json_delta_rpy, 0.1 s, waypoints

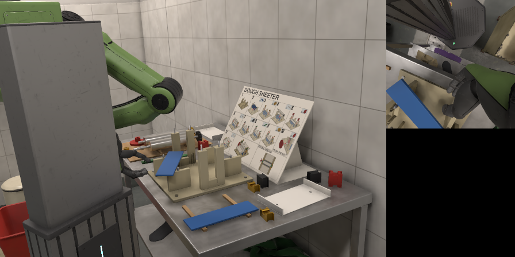R -31 -326 72, -66 -67 -34, 18 30 -94, 28, tips 15 25 124, 21 68 125, 4 68 125, -12 69 122. Base. Camera -856 478 533, 58 -77 -28, -81 -58 -6

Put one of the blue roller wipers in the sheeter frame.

{"arm": {"position": {"x": -24.0, "y": -3.8, "z": 1.2}, "rotation": {"roll": -3.1, "pitch": 9.1, "yaw": -3.7}, "grip": 0.30, "thumb": {"thumb_x": 0.0, "thumb_y": -0.9, "thumb_z": 0.0}, "index": {"index_x": 0.0, "index_y": 0.1, "index_z": -0.3}, "middle": {"middle_x": 0.0, "middle_y": -0.1, "middle_z": 0.0}}, "base": {"forward": 0.1, "left": 0.0, "turn_left": 0.1}}
